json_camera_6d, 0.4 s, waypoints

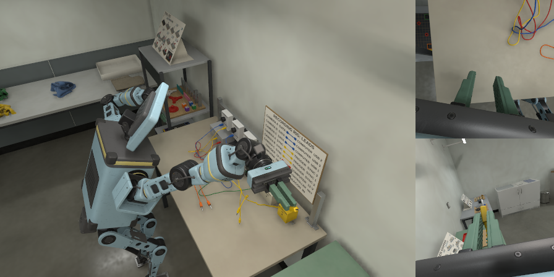R 203 163 702, 36 60 -71, -93 26 -24, 9. L -291 -133 1881, 38 68 63, 19 61 -77, 31. Base. Camera 1310, -4 -78 -63
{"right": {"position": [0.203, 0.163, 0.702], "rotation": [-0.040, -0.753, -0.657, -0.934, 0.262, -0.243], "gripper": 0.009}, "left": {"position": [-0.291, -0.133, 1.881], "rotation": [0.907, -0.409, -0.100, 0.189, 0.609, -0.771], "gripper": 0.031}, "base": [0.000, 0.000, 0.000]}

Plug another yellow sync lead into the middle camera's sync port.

{"right": {"position": [0.202, 0.155, 0.697], "rotation": [-0.041, -0.753, -0.656, -0.934, 0.263, -0.244], "gripper": 0.000}, "left": {"position": [-0.292, -0.141, 1.875], "rotation": [0.907, -0.409, -0.100, 0.189, 0.609, -0.771], "gripper": 0.031}, "base": [0.000, 0.000, 0.000]}
